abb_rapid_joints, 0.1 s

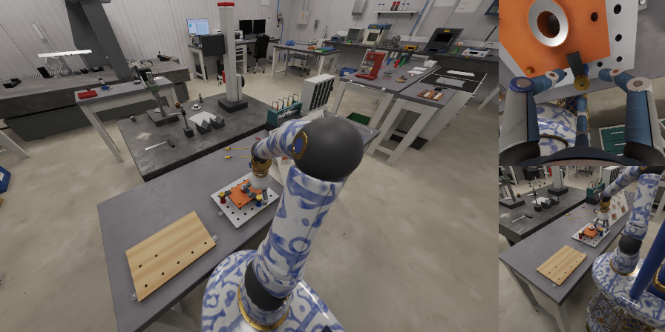R joints 90 17 58 126 -20 47 116, 330 -213 84, -1 0 -100, -71 -70 1, 59, tips 0 -38 146, 32 19 146, -33 19 147. Torso joints 525. Base. Camera 5 99 685, 57 -45 -68, -62 -79 0
MoveAbsJ [89.7,16.5,57.8,126.0,-19.8,46.9,116.0], vmax, fine, tool0;
g_MoveTo 59.2;
Set_thumb [0.0,-37.6,146.5];
Set_index [32.3,18.8,146.2];
Set_middle [-32.5,19.1,146.9];
Set_torso [525.4];
Set_base [0.0,0.0,0.0];

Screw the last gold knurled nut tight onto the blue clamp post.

MoveAbsJ [92.6,13.4,60.1,124.2,-15.6,50.2,111.0], vmax, fine, tool0;
g_MoveTo 59.4;
Set_thumb [0.0,-37.7,146.4];
Set_index [32.7,18.2,146.9];
Set_middle [-32.6,19.5,147.0];
Set_base [0.2,-0.2,0.0];
